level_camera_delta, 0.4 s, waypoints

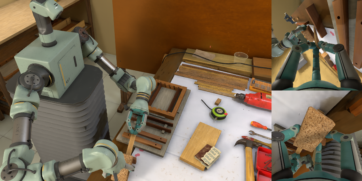R -77 848 516, 12 92 38, -96 1 28, 56, tips 0 -53 146, 20 19 144, -21 19 143. L -12 816 668, -24 48 -84, 13 88 46, 3, tips 0 12 147, 6 -6 145, -5 -6 145. Base. Camera 911, 0 65 76, 100 1 0

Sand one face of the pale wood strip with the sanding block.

R501511497500500500486t500522497i493487496m506489497 L500500500500500500497t500488494i490507494m510509493 B500500500
